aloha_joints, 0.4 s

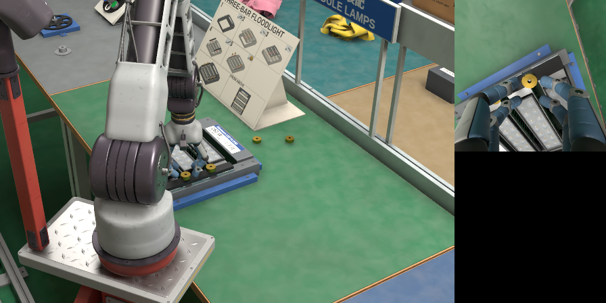R joints -13 36 130 0 14 -104, 641 95 79, 0 0 -100, -46 89 0, 32, tips 18 -24 146, 18 24 146, -18 23 147, -18 -23 146. Torso joints 488. Base. Camera -666 -590 1128, 76 33 -56, 40 -92 0
[-0.233, 0.636, 2.265, -0.007, 0.246, -1.808, 0.25, 0.018, -0.024, 0.146, 0.018, 0.024, 0.146, -0.018, 0.023, 0.147, -0.018, -0.023, 0.146, 0.488, 0.000, 0.000, 0.000]

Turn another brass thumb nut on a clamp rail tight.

[-0.265, 0.629, 2.298, -0.018, 0.218, -2.723, 0.23, 0.018, -0.022, 0.146, 0.018, 0.021, 0.146, -0.018, 0.020, 0.147, -0.018, -0.020, 0.146, 0.488, 0.000, 0.000, 0.000]
